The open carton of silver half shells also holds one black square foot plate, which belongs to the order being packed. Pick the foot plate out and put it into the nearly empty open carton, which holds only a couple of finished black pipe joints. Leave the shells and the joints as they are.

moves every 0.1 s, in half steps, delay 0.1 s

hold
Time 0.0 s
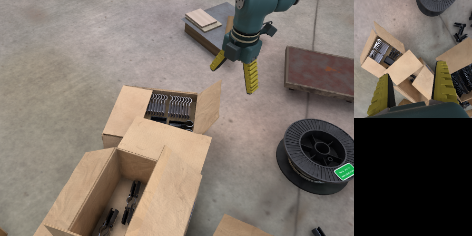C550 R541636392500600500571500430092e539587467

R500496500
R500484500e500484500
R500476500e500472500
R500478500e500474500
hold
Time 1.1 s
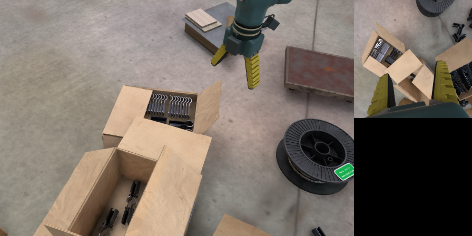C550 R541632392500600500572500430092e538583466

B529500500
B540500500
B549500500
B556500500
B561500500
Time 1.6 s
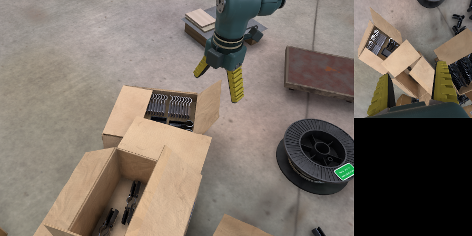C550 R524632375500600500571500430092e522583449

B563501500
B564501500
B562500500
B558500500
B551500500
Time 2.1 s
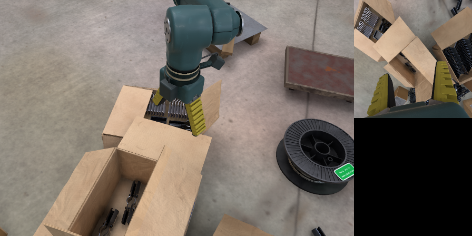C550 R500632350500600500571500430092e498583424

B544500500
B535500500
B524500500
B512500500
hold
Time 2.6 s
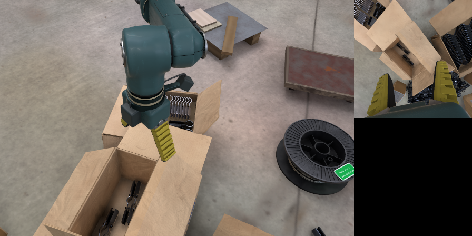C550 R487632337500600500571500430092e486583412

hold
hold
hold
hold
hold
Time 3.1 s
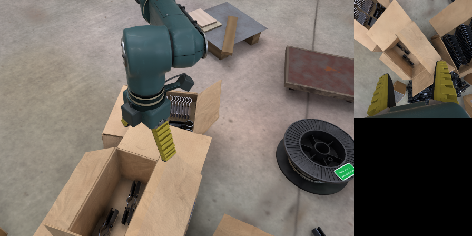C550 R488632338500600500571500430092e486583412

hold
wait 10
R500508510499498498460
R497520522496494498460
R495538542493490498460
R494552561490484497460
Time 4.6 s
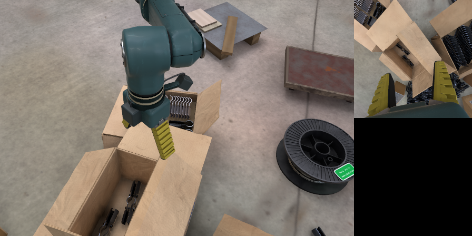C550 R488635341501600498574498432077e485584419

R493562572489482496460
R494568576488480494460
R494570576485480494460
R492568577485480494470
R493570579486480496500
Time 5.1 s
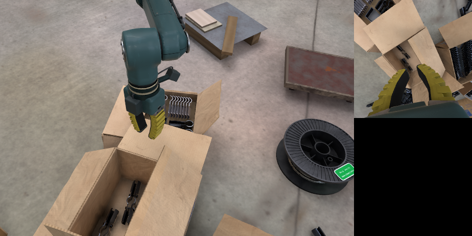C550 R486653361507599487584488448009e478583445

R494570576486480496500
R494568576485480494500
R492568577485480494500
R492570580488480494500
R493570579487480493500
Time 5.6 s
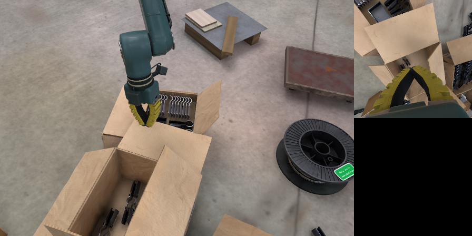C550 R484672383515596477592478467000e473578462

R494570576485480494500e501484524
R495566575486480496500e516490513
R496550559489484496500e541500506
R500534538492488496500e566506496
R502526529493488498500e585510482
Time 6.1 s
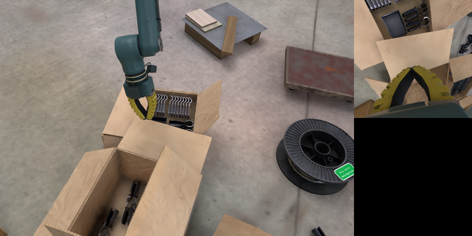C550 R483689402524592469595471486000e482576465

R502526529493488498500e592512461
R504530535497490500500e567512460
R507538545501494504500e525508477
R510540548502498506500e492504496
R511530543502500506500e480500503
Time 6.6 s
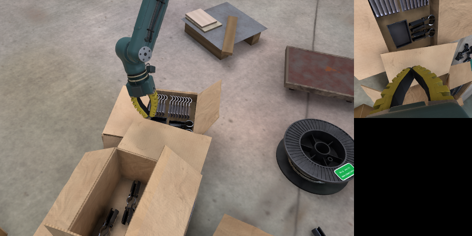C550 R485698412526591468596471494000e494579458

R510522533503500508500
R511520527503500508500e524502469
R515528529503500510500e564518449
R522538538506500513500e568526416
R522538531511500517500e530520395
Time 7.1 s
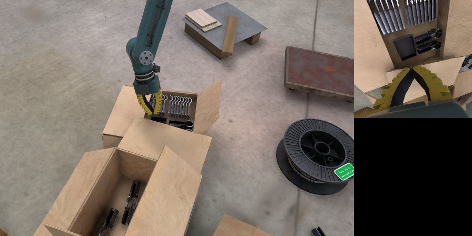C550 R488706422520593468597477494000e502581446

R509538511512502519500e488520395
R496536495515502519500e449520413
R494534489518502519500
R493530488520502515500e375508471
R491520495523502513500e443506476
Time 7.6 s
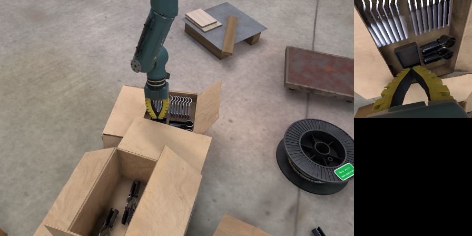C550 R490716422503596471599494490000e485584430

R510516497523504510500
hold
hold
hold
hold
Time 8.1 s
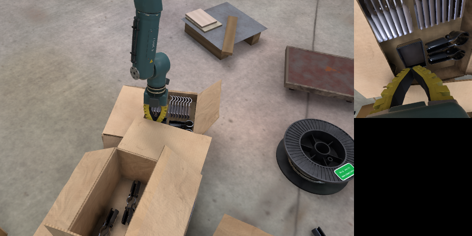C550 R489718421497598479599500488000e481585426

hold
hold
B498500500
B491500500
B485500500
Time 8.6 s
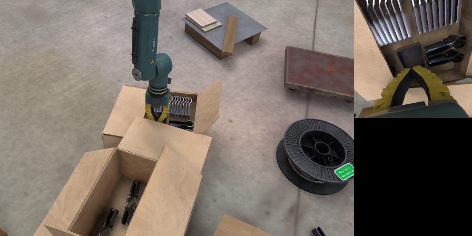C550 R490718421498598481599500488000e482585427

B487500500
hold
hold
hold
hold
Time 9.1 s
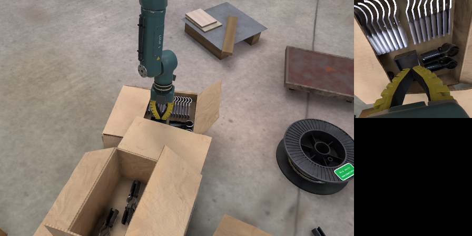C550 R493718424497598480599500488000e485585429

hold
hold
hold
hold
hold
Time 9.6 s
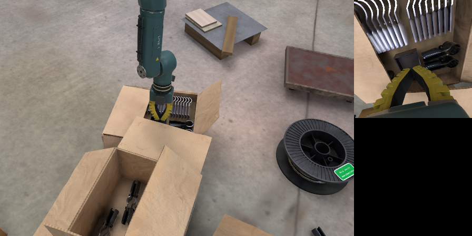C550 R493718424498598481599500488000e485585429

hold
R496500495
R494502489498498501500
R491502489498496501500
R494502492499496498500e512500496
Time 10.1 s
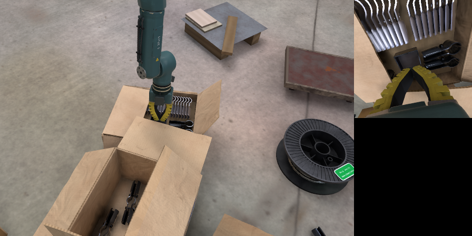C550 R492718423497598480599500489000e485585428

hold
hold
hold
R498500501
hold
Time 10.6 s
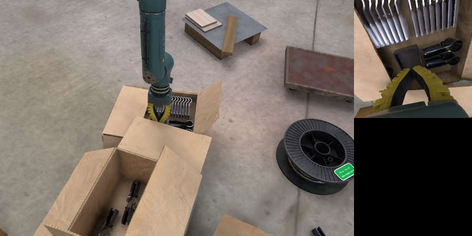C550 R491718422498598479600500490000e486585428

hold
R500510500e500510503
R500526500e500526503
R500536500e501538502
R500536500e501536502
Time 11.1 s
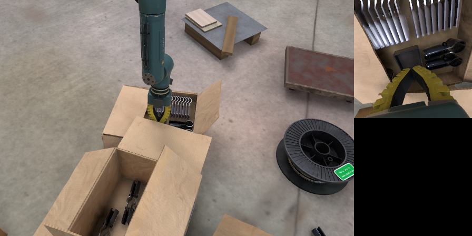C550 R491722422498598479600500490000e486590428

R500526500e500526500
hold
hold
hold
hold
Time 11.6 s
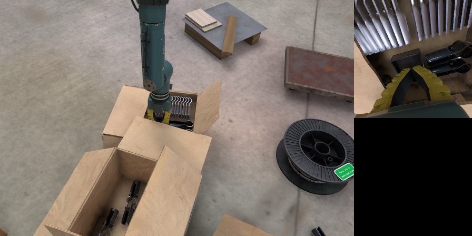C550 R491726422498598479600500490000e486593428

R496500495498498501540
R494500492497498502540
R494500492498498501540
R496500495498500501537
hold
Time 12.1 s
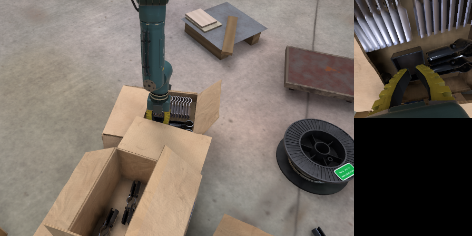C550 R490726421498598478600500492023e486593429

R498500501500500500500
hold
hold
hold
hold
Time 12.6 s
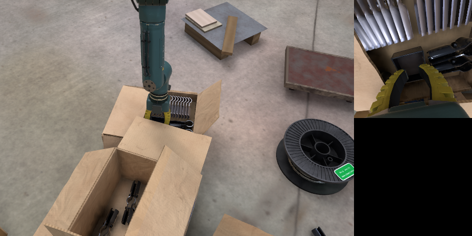C550 R490726421498597478600501491032e486593429

hold
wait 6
R500494500e502494499
R500480500e502480499
R502464499e502464499
R500456500e500456500
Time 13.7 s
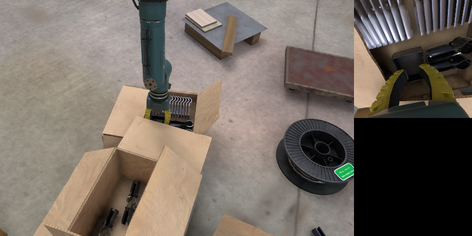C550 R490722421498597478600500491032e486589428

R500458500e500458500
R500470503e500470500
hold
R500500500
hold
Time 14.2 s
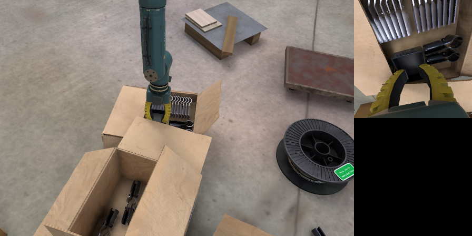C550 R490715421498597478600500491032e486583429

hold
R500500500
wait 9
B493500500
B479500500
B464500501
B453500501
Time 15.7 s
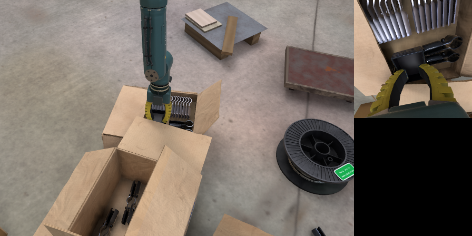C550 R493715423498597477600501491033e492583434

B449500501
B451500501
B460500501
B475500500
B491500500
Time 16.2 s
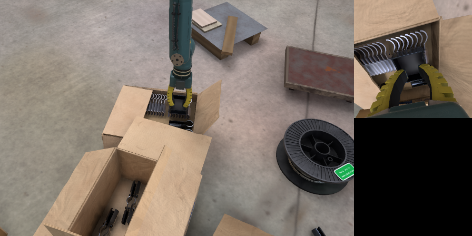C550 R513716444498597478600500492033e509583451

hold
hold
hold
hold
hold
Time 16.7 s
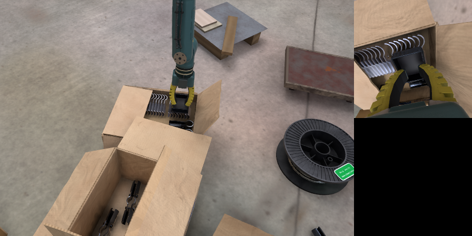C550 R513716443498597478600500492033e508583451

hold
hold
hold
hold
hold
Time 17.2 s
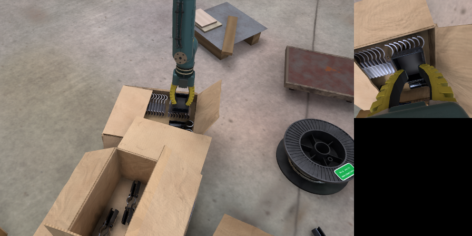C550 R512716443498597478600501492033e509583451

hold
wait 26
R500506500
R500514500e500514500
R500516500e500516500
R500510500e500510500
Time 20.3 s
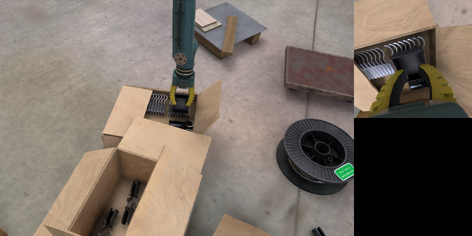C550 R512717443498597478600501492033e509585451

hold
hold
hold
R500500500500500500462
hold
hold
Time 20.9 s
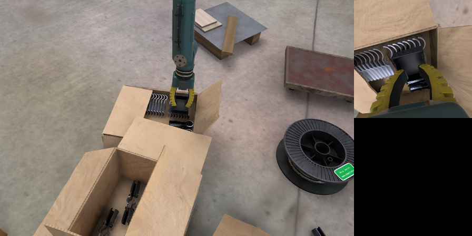C550 R512718443498597478600501492026e509586451

hold
hold
hold
hold
hold
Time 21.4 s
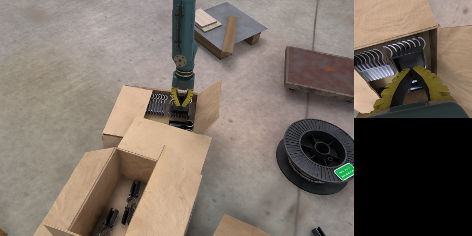C550 R512718443498597478600501492000e509586451

R500502500
R500508500e500508500
R500516500e500516500
R500518500e500518500
hold
hold
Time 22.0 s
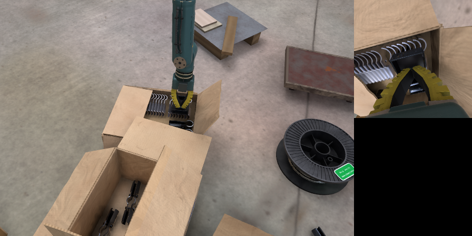C550 R512721443498597478600501492000e509589451

R500498500500500500540
R500500503500500500540
R501500504500500500540
R501500502500500500533
R500500497
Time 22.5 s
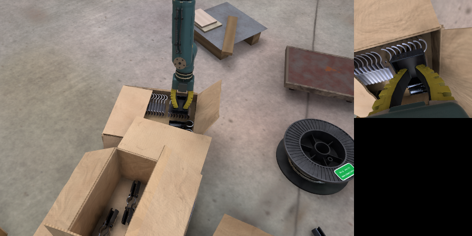C550 R513721444498597478600501492018e509589452

hold
hold
R500500500
hold
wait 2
R500492500e500492500
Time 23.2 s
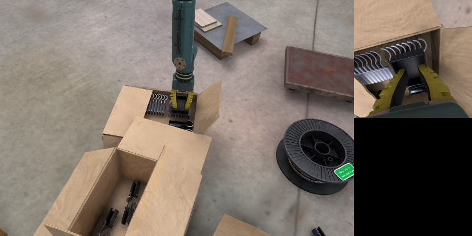C550 R513721443498597477600501492024e509589451

R500478500e500478500
R500464500e500462500
R500456500e502456499
R500460500e502460499
R500476500e500476500
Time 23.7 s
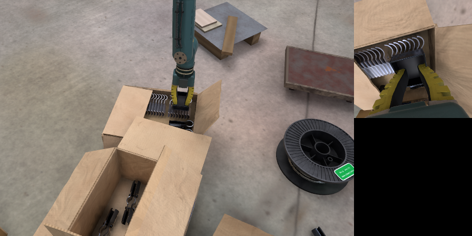C550 R513713443498597477600500492024e509579451

R500492500
hold
hold
hold
hold
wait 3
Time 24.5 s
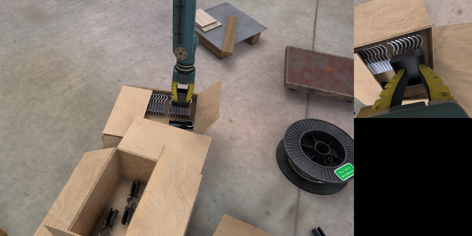C550 R513711443498597477600501492024e509578451

hold
hold
hold
hold
hold
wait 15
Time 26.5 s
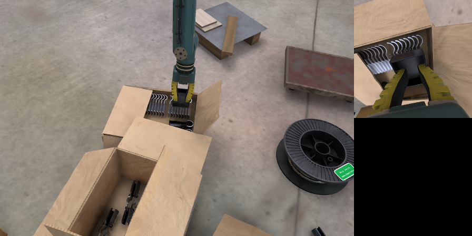C550 R513711443498597477600501492024e509578451

hold
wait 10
R500500503
R501498512499500496500
R505492522495498491500
R506486533493496488500
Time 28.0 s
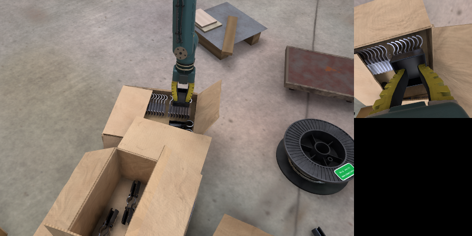C550 R513711444500597477600498492024e508578454

R508482542493496485500
R510474535490492485500
R510466523489484486500
R510458510488478484500
R512452499488476484500
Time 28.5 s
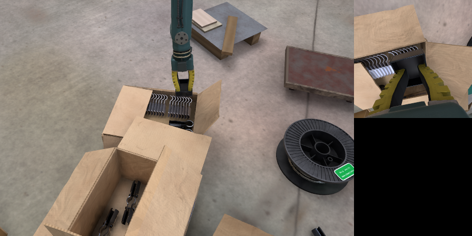C550 R515704453516594470599484503024e504572474

R514452492486476486500
R516458482487476487500e472480552
R514470479493474495500
R514480476498470504500
R518486471499468508500
